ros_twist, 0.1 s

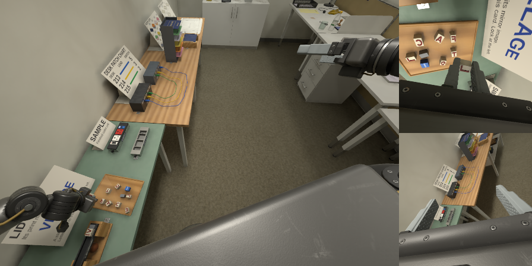R 419 -454 639, 91 19 -36, 4 -93 -37, 110. L 444 379 137, 41 14 -90, 58 73 37, 21. Camera 120 -24 845, 57 -19 -80, -32 -95 0

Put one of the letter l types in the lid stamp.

right_twist: {linear: {x: 0.000, y: 0.000, z: 0.000}, angular: {x: 0.00, y: 0.00, z: 0.00}}
right_gripper: {position: 0.110}
left_twist: {linear: {x: -0.276, y: 0.036, z: 0.011}, angular: {x: -0.20, y: 0.13, z: 0.54}}
left_gripper: {position: 0.017}
